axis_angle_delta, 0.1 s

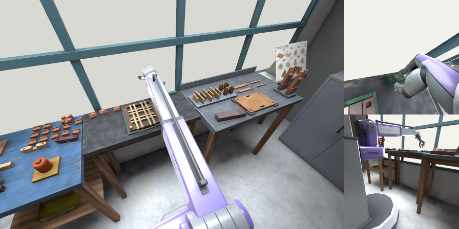R 892 -127 888, -1 0 -100, 71 -71 -1, 7, tips 15 29 122, 15 66 123, 6 36 87, -8 32 78, -18 32 70. Base. Camera 33 137 1487, 67 -30 -68, -41 -91 0

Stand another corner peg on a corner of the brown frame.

position: 0.7 -0.8 -1.0; rotation: -0.57 -0.82 -0.02 0.5; gripper: 0.6; thumb: 0.0 0.0 0.0; index: 0.0 -0.1 0.0; middle: 0.0 0.0 0.0; ring: -0.1 -0.1 0.0; little: 0.1 0.0 0.0
base: 0.0 0.0 0.0
